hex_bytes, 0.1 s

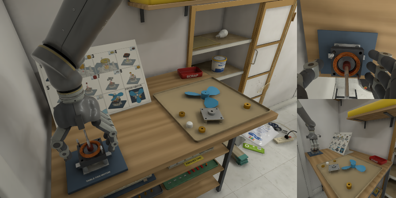R -200 407 378, 0 100 0, 91 0 42, 100, tips 0 -65 175, 30 58 178, 0 58 178, -30 58 178. Base. Camera 488, -3 55 84, 100 5 0

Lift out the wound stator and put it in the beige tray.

8057FF83780080080067580080F8008007EE8008007EE8008007EE800800800800
